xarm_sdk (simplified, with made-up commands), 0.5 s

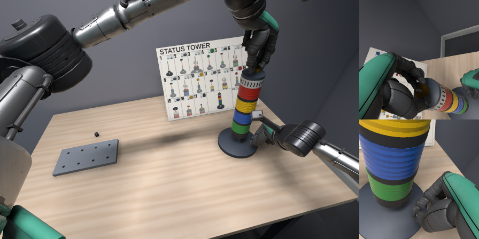R 592 -5 791, 4 39 -92, 100 -7 1, 0, tips 13 42 123, 17 50 125, 6 45 63, -10 43 56, -22 42 51. L 598 43 1059, 1 1 -100, -91 41 0, 19, tips 17 -30 124, 23 -63 125, 6 -64 125, -10 -40 63, -21 -39 57. Base. Head 25 33. Camera 155 37 1255, 66 35 -67, 41 -91 -7
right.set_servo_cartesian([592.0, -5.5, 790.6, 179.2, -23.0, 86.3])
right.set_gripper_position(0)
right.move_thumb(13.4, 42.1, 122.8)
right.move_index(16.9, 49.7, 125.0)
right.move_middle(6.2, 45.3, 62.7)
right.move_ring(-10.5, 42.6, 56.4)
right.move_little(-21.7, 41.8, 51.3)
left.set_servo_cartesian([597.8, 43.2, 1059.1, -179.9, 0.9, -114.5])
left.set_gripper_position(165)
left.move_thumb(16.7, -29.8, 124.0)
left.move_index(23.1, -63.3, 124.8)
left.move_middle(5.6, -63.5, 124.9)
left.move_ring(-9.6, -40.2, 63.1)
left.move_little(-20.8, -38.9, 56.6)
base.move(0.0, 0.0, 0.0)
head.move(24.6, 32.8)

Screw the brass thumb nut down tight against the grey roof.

right.set_servo_cartesian([592.4, -8.2, 775.4, 179.9, -22.4, 85.9])
right.move_thumb(17.5, 62.9, 113.8)
right.move_index(22.2, 28.0, 113.9)
right.move_middle(6.2, 44.9, 63.0)
right.move_ring(-10.2, 42.8, 56.4)
right.move_little(-21.2, 41.8, 51.3)
left.set_servo_cartesian([602.6, 44.5, 1057.1, -180.2, 0.5, -177.0])
left.set_gripper_position(32)
left.move_thumb(14.9, -49.4, 117.2)
left.move_index(21.8, -53.8, 122.0)
left.move_middle(5.4, -52.9, 121.2)
left.move_ring(-9.5, -40.2, 58.2)
left.move_little(-20.7, -39.7, 52.7)
